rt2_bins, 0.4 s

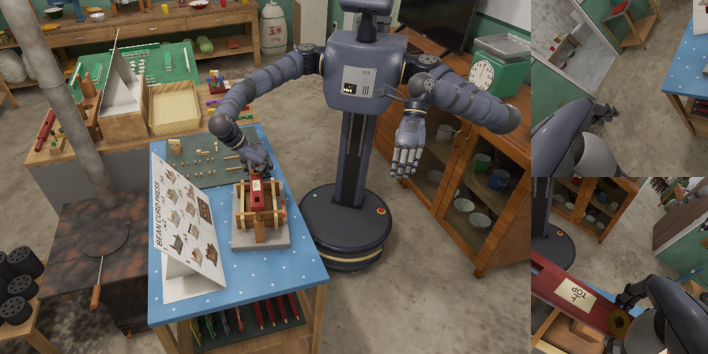R 615 -224 216, 3 -6 -100, -42 91 -7, 32, tips 15 22 124, 23 69 126, 7 69 125, -10 42 56, -22 42 51. L 520 200 297, 0 0 -100, -100 0 0, 96, tips 15 12 123, 21 -106 124, 4 -106 125, -13 -107 122, -28 -104 102. Base. Camera 1402 176 957, -68 -32 -65, -38 92 -5

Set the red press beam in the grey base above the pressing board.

0 127 127 116 129 133 126 209 128 128 128 128 128 128 128 128 128 128 128 128 128 128 128 128 128 128 128 128 128 0 128 128 128 128 128 128 128 128 128 128 128 128 128 128 128 128 128 128
